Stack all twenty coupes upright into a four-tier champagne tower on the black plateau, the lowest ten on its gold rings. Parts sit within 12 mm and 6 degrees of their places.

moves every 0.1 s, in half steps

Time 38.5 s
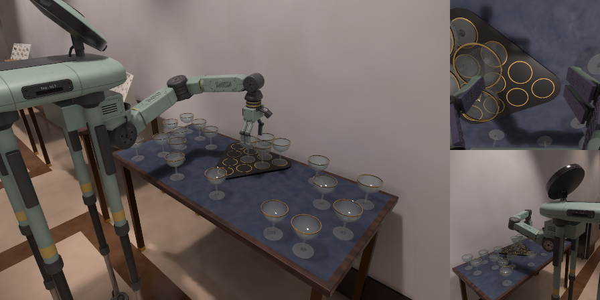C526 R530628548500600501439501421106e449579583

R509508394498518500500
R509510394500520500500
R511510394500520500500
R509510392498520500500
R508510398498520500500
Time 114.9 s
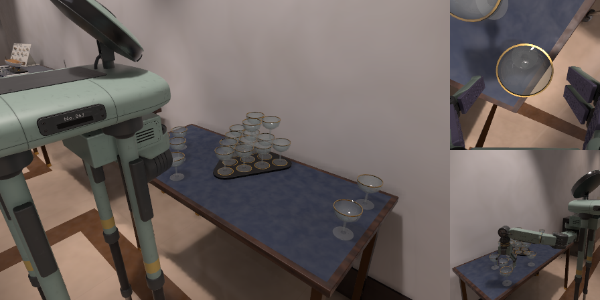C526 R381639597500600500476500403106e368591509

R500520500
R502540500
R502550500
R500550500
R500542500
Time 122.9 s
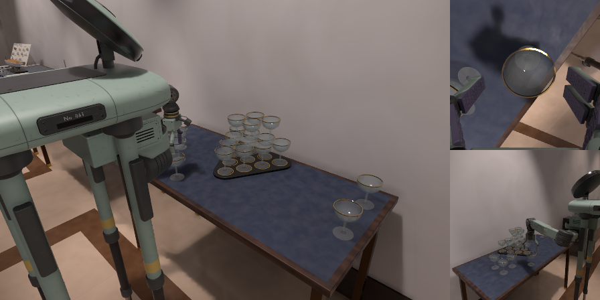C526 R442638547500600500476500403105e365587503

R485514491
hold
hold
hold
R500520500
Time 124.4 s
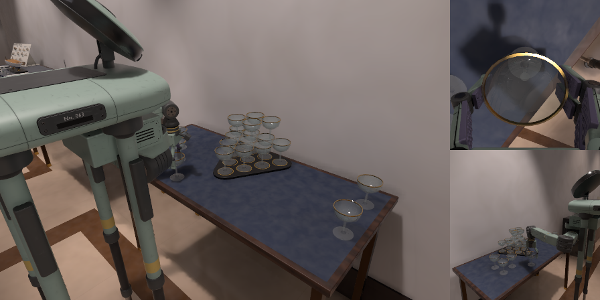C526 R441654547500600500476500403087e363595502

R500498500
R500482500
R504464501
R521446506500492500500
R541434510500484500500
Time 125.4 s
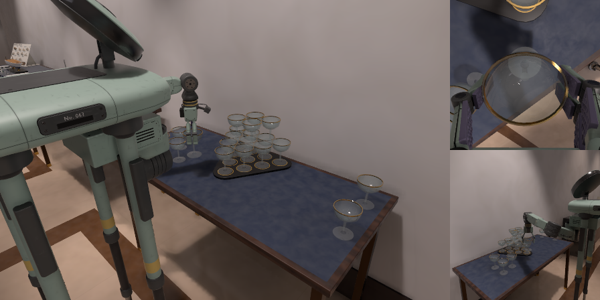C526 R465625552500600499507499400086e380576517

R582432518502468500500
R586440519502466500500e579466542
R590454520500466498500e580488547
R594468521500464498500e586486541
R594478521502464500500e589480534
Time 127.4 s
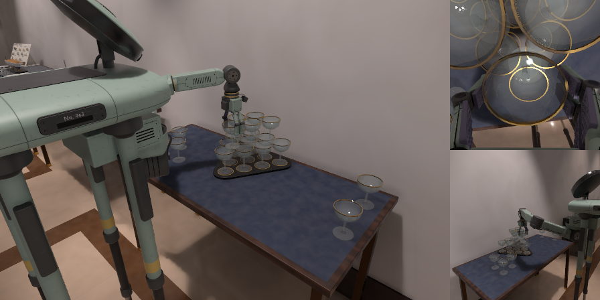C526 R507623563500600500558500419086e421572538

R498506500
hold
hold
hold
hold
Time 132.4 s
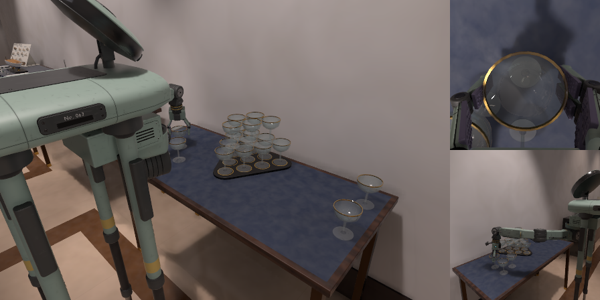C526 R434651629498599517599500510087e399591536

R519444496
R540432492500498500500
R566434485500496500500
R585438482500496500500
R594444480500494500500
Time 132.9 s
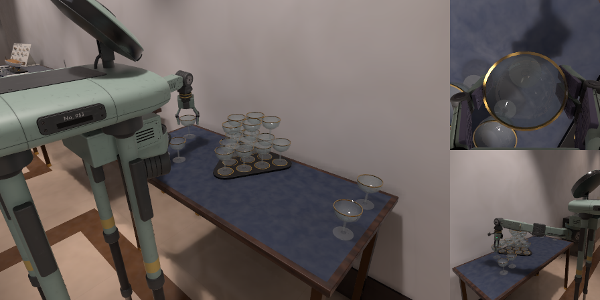C526 R451634626498598517599500513087e406583537

R598446479500494500500
R596450478500494500500
R600452477500494500500
R598452479500494500500
R598452479500494500500
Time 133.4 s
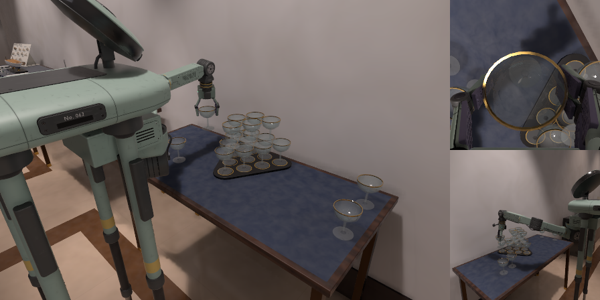C526 R478620620496598517598500519087e422575540

R600452479500496500500
R600456479500496500500
R602462478500494500500
R600474477502494500500
R596488478502494500500
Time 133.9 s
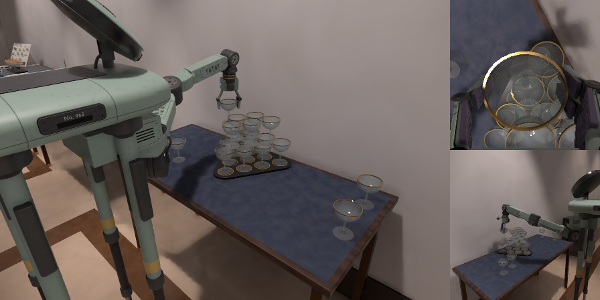C526 R503611615496599517597500524087e446571540

R583502482500494500500
R562512488
R538516493500498498500
R519510496
hold
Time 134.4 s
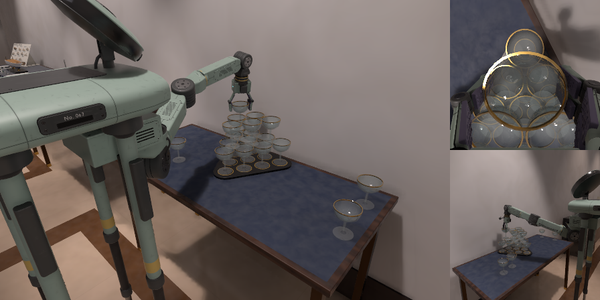C526 R518613611495599516596500527087e459573539

hold
hold
R499518494
R500534488
R500536490
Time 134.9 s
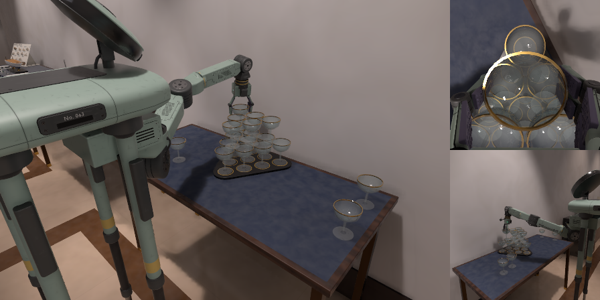C526 R518618610495598517596500527087e456574540

R501530494500500500500
R500522498
R500516500500500500518
hold
hold
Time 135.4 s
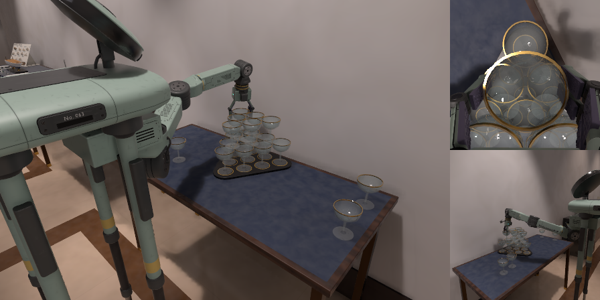C526 R518623609495598517596500527094e453576541

hold
hold
hold
R500498500
R500482500
R500460500
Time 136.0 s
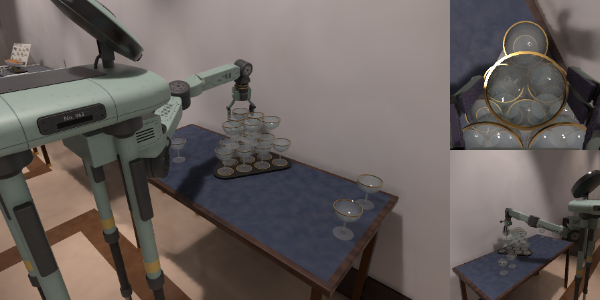C526 R518621610495598517596500527105e454576541

R498436498
R491422496
R471422494
R449436490
R427462486
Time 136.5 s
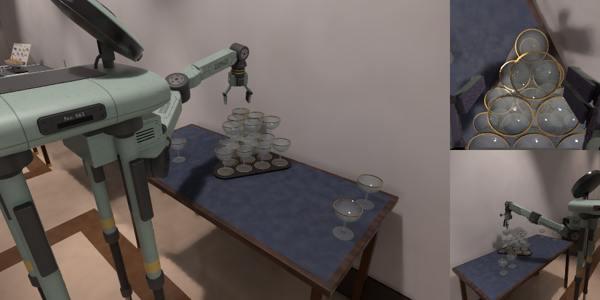C526 R512602608495598517596500527105e452567537

R416492483
R408524482
R406546479
R404556481
R404558481e394534491
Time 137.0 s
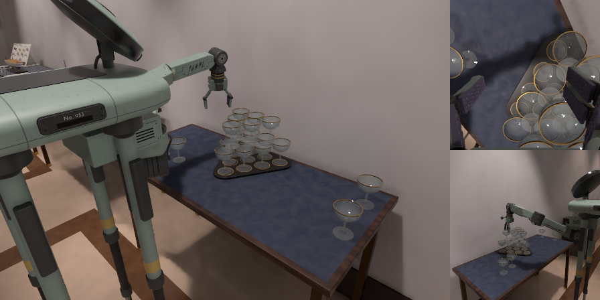C526 R487609603495598518596500527105e421565535

R404558479e398550492
R404558479e402544482
R406556479
R404556479
R404556481
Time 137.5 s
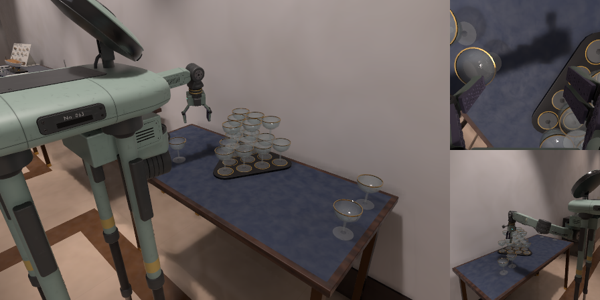C526 R461624597495598517596500527105e394576529

R406556481
R412552480
R424544483
R443536489
R463526493
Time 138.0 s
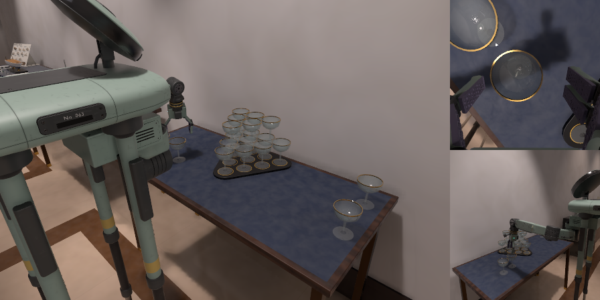C526 R439637592496598517596500527105e378582518

R480512496
R494504499
hold
hold
R500520500
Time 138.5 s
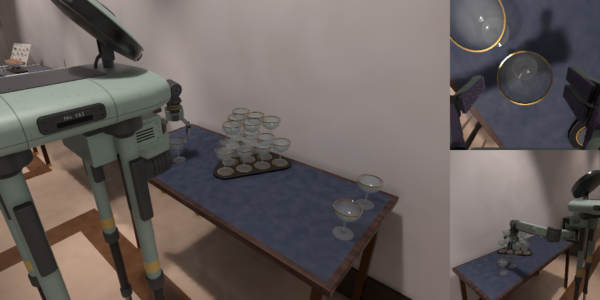C526 R437639591495598517596500527105e376583517

R500540500
R502552500
R500554500
R500542500
R500528500500500500473
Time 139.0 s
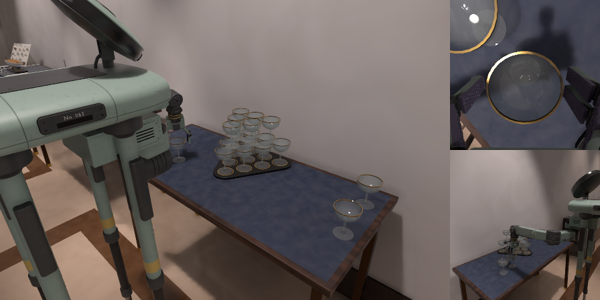C526 R437651592495598517596500527105e376588518

R500516500
R500508500
hold
hold
hold
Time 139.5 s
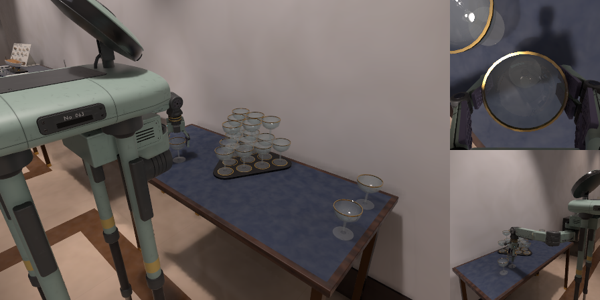C526 R437654591495599517596500527088e375590518

R500496500
R500482500
R504464501500502500500
R518444502500506500500
R536430501500510500500
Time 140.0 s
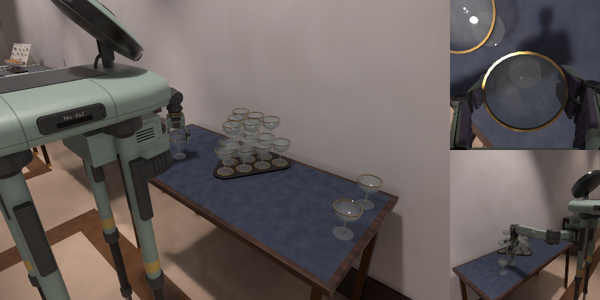C526 R438647592496598517597500525087e377586518

R553420502500514500500
R565418503500518500500
R569418503500520500500
R569416503500520500500
R571416504500520500500
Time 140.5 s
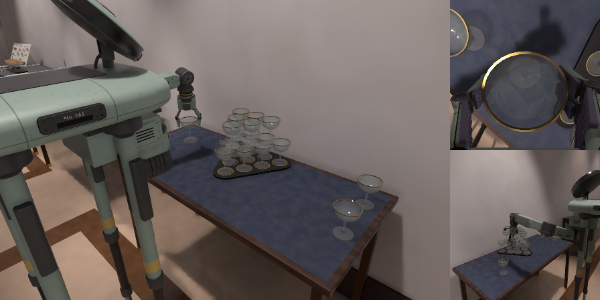C526 R456624593499599517600500508087e388576524

R569420503500520500500
R573418504500522500500
R571420502502520500500
R575420503502522500500
R575424505500522500500
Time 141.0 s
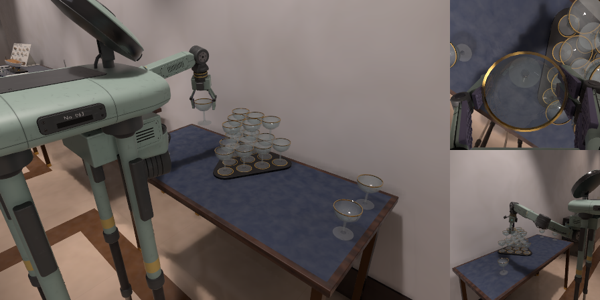C526 R475602594502598517599500488087e405566530

R577424503500522500500
R575428503502522500500
R579438503502522500500
R585456505500524498500
R597472505500528498500
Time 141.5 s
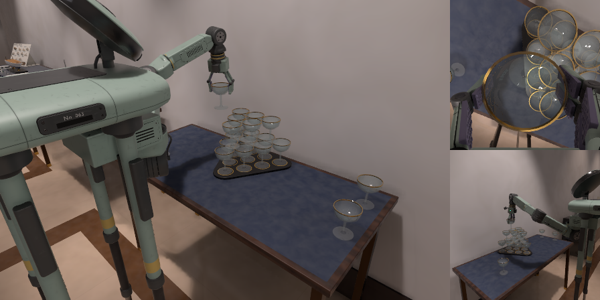C526 R497584595506599516594500467087e429560534

R601488506502530500500
R595498505504528501500
R581508504502522498500
R560514504502516498500
R538518503502512500500
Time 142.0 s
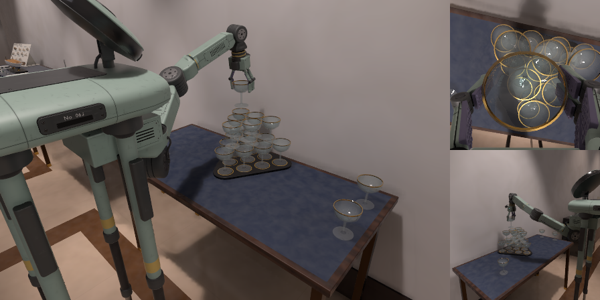C526 R521584596509599514584500446087e452562535

R518510502
hold
hold
hold
hold
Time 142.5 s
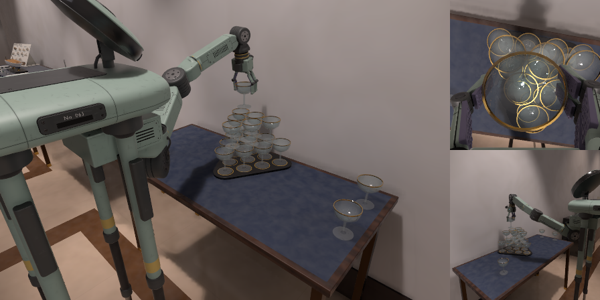C526 R523585596509598515583501444087e454562535

R500516500498500498500
R498532500
R498536500
R498528500
R500520500
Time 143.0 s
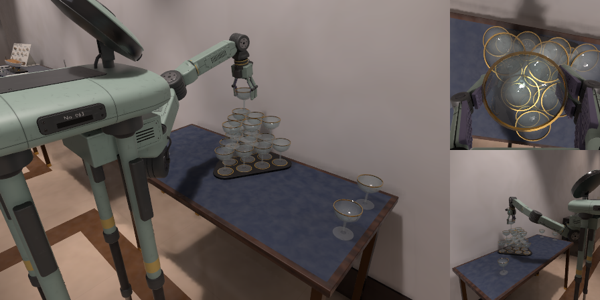C526 R523593596510598514583500444087e449565537

R500514500500500500519
hold
hold
hold
hold
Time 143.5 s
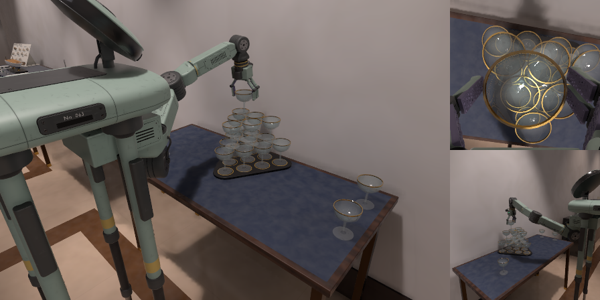C526 R523594596510598514583500444106e448566537

hold
R500498500
R500482500
R500462500
R496438499
R489422502
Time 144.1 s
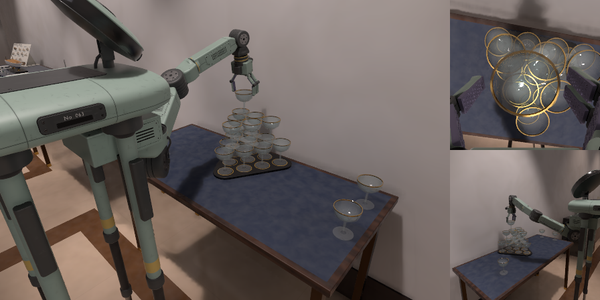C526 R522586596510598514582499443106e452563535

R469422504
R446438506
R425464509
R415494510500500502500
R410528511
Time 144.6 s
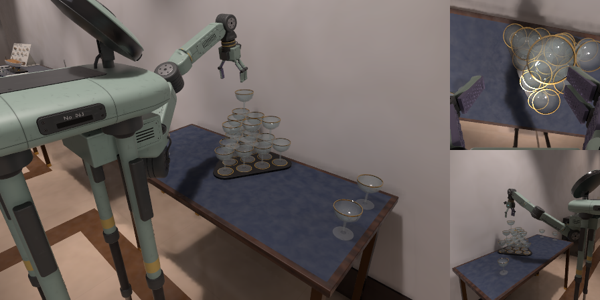C526 R507573598510598514582500443106e445557533

R410552511
R410564511
R410562511e402538503
R410562511
R408564510
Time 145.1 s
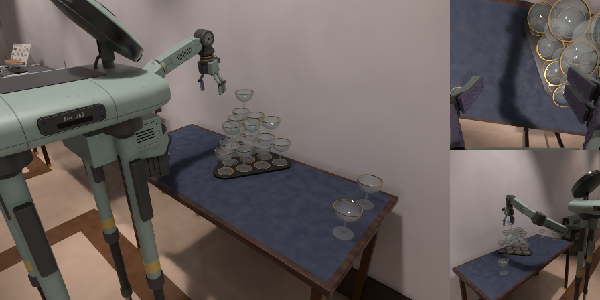C526 R482589601510598515582500443106e416565534

R408564510
R408566510
R408564510
R408564510
R408564510
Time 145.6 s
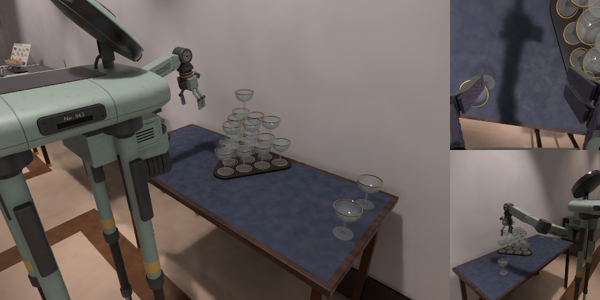C526 R456607603510598514582500443106e395576529

R410562511
R408564510
R412564511
R410568511
R415566510
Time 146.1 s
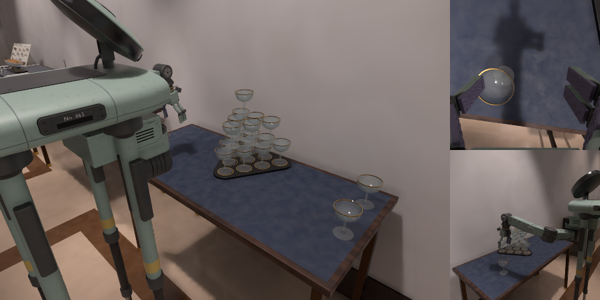C526 R432625606510598514582500443106e381586522

R419564508
R433554507
R448544506
R465530503
R484514501
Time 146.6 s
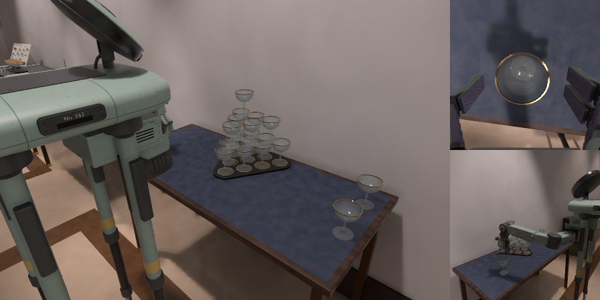C526 R415639607510599514582500443106e374594517

hold
hold
hold
R500520502
R500540502
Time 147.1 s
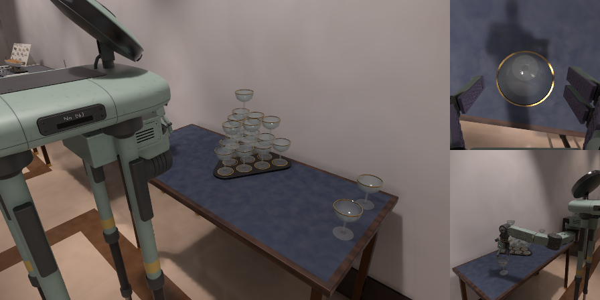C526 R414642608510599514582500443106e373595517

R500552500
R500552500
R500542500
R500532500500500500473
R500516500
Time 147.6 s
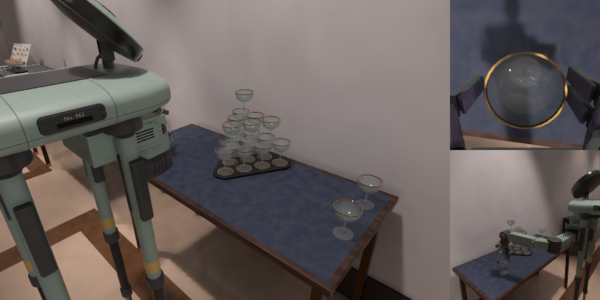C526 R414653608510599514582500443106e373601516

R500506500
hold
hold
hold
R500498500
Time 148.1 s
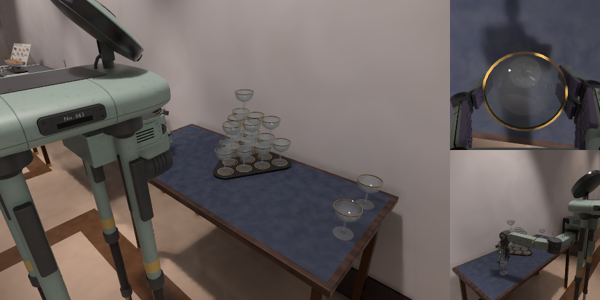C526 R414653608510599514582500443087e373601516

R502482500
R504462499
R520444492500500500490
R538430485
R557428479500504500500
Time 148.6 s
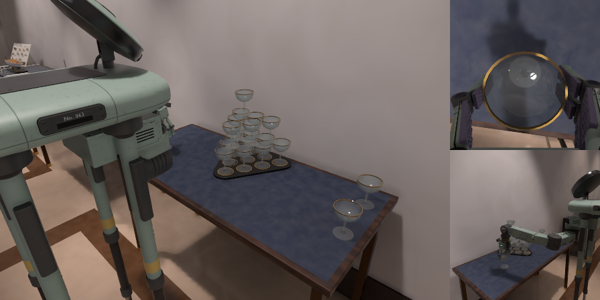C526 R420640605510599514582500443087e374595517

R573428474
R581432471500504500500
R585434470500504500500
R586436468500504500500e531470520
R586436468500506500500
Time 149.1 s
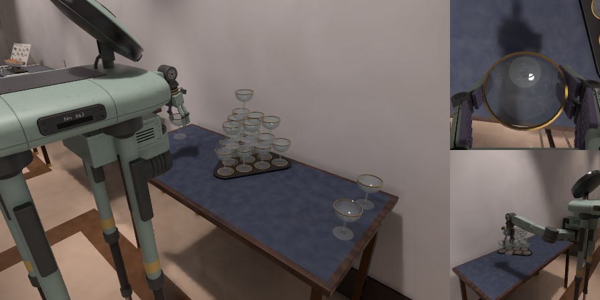C526 R443622597510598515580501440087e380585521

R585438470
R588434469498504500500
R586436468498504500500
R585436470500504498500
R583438472500504500500
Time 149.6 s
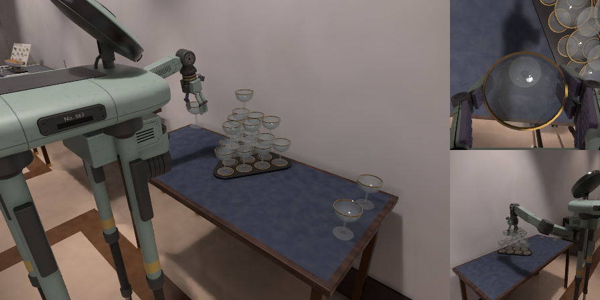C526 R464606590511599514578500437087e392575527

R585436470500506500500
R584436470
R584436470500504498500
R584438468500504498500
R588442469500504500500
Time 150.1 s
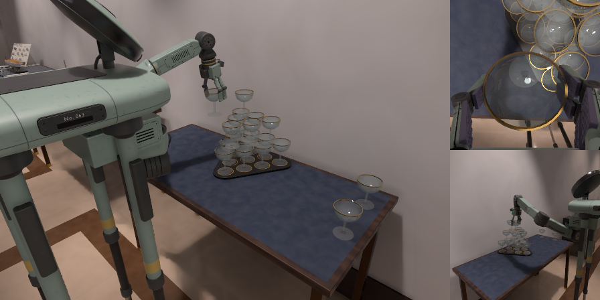C526 R488589582511598513575500434087e409564531

R594452466500506500500
R594468466
R586490468502504500500
R575510472500504498500
R555518482500504498500
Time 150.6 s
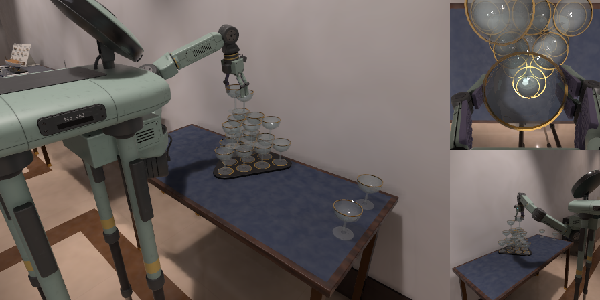C526 R514583572512599512572500431087e429558533

R533520488
R515512495
R504504499
hold
hold
R501516504
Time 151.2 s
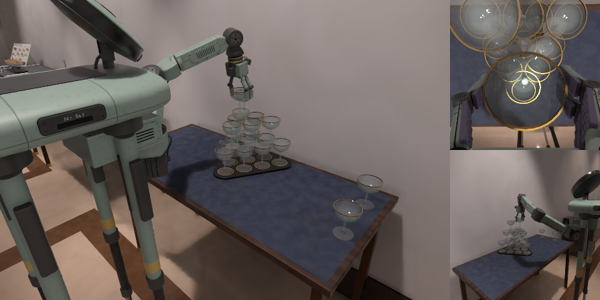C526 R517585572512598513572500430087e431559534

R502534511
R502538511
R501528504
R500520500
R500514502500500500519
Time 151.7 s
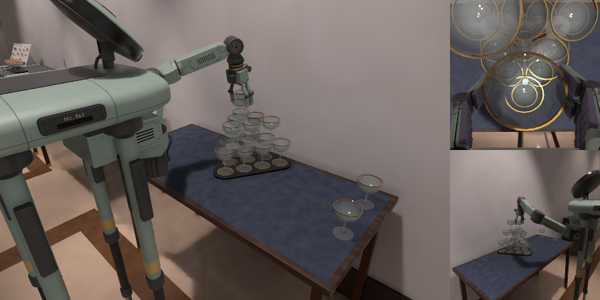C526 R517594573512598513571500430087e430563535

R500508502
hold
hold
hold
hold
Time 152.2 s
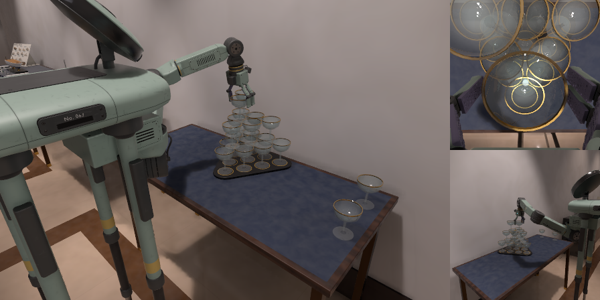C526 R517595573512598512572500430106e430563536

R500496500
R500482500
R500462498
R501438496
R506422491
